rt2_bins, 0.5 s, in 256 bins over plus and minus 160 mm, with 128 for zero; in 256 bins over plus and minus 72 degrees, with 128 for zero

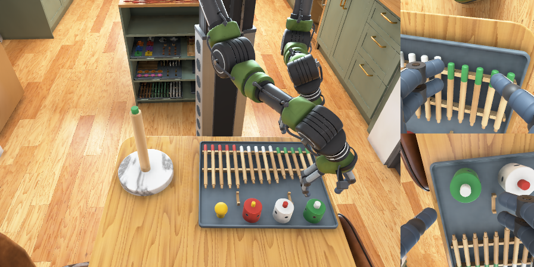R 717 -42 1083, 0 0 -100, -32 -95 0, 66, tips 0 -42 145, 12 41 147, -12 41 146. L 452 33 1044, -7 -20 -98, 31 93 -21, 50, tips 0 34 145, 12 -33 147, -12 -33 147. Base. Camera 1083 -509 1762, -68 23 -69, 31 95 0

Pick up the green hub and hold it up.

0 131 130 107 128 128 128 121 128 128 128 128 128 128 128 128 128 130 129 113 128 126 127 153 128 128 128 128 128 128 128 128 128 128 128 128
